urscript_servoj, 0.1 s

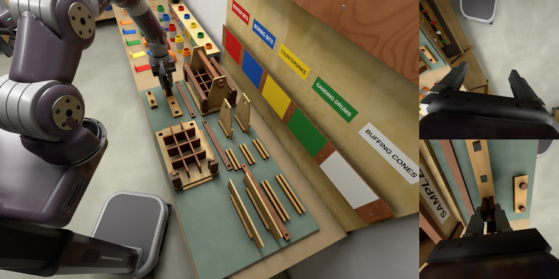R joints 6 56 18 74 1 31 -36, 526 -233 86, 0 0 -100, -50 87 0, 27. L joints -3 7 17 117 0 39 3, 375 174 301, 0 0 -100, 0 100 0, 94. Torso joints 822. Base. Camera -134 -513 679, 55 7 -83, 13 -99 0
servoj([0.0963, 0.9802, 0.3179, 1.2907, 0.0097, 0.5492, -0.6247]) # right
rq_move(181) # right
servoj([-0.0481, 0.1275, 0.2909, 2.0428, -0.0004, 0.6796, 0.0481]) # left
rq_move(0) # left
set_torso([0.822])
set_base([0.000, 0.000, 0.0000])

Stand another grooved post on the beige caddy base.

servoj([0.0952, 0.9635, 0.3161, 1.3005, 0.0074, 0.5598, -0.6219]) # right
rq_move(212) # right
set_base([0.000, 0.000, 0.0002])
